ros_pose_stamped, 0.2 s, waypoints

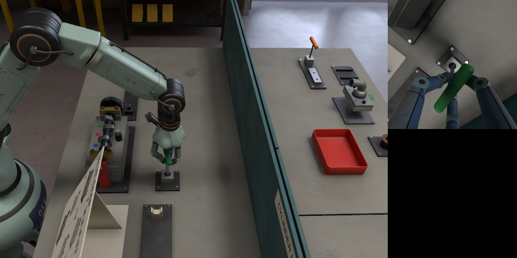R 485 37 112, -5 3 -100, 98 22 -4, 4, tips 0 -11 147, 9 5 147, -8 5 146. Base. Camera 497 -758 977, 6 73 -68, 100 -6 3
pose: {position: {x: 0.4854, y: 0.0368, z: 0.1119}, orientation: {x: -0.626, y: -0.779, z: 0.006, w: 0.029}}
gripper: {position: 0.0045}
thumb: {thumb_x: 0.0000, thumb_y: -0.0112, thumb_z: 0.1467}
index: {index_x: 0.0091, index_y: 0.0049, index_z: 0.1472}
middle: {middle_x: -0.0080, middle_y: 0.0046, middle_z: 0.1462}
base: {forward: 0.0000, left: 0.0000, turn_left: 0.000}

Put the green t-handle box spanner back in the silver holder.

pose: {position: {x: 0.4846, y: 0.0362, z: 0.1073}, orientation: {x: -0.653, y: -0.757, z: 0.005, w: 0.029}}
gripper: {position: 0.0000}
thumb: {thumb_x: 0.0000, thumb_y: 0.0007, thumb_z: 0.1405}
index: {index_x: -0.0051, index_y: -0.0057, index_z: 0.1380}
middle: {middle_x: 0.0047, middle_y: -0.0022, middle_z: 0.1382}
base: {forward: 0.0000, left: 0.0002, turn_left: 0.000}
